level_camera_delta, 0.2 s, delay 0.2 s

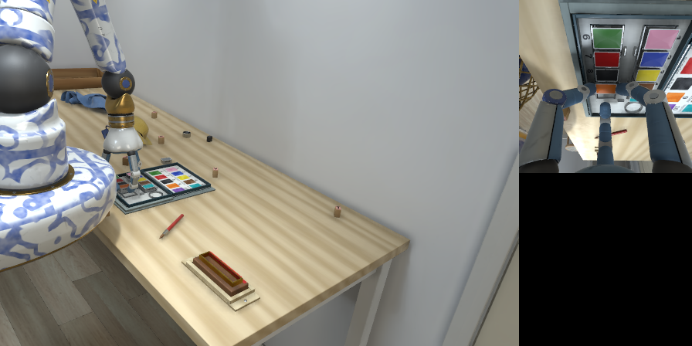R -275 487 953, 11 99 -12, 97 -8 24, 31, tips 0 -24 147, 21 13 146, -19 10 146. Base. Camera 517, 5 40 92, 99 -12 0

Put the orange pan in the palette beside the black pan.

R500500500500500500499i501499500m500500500 B500500500
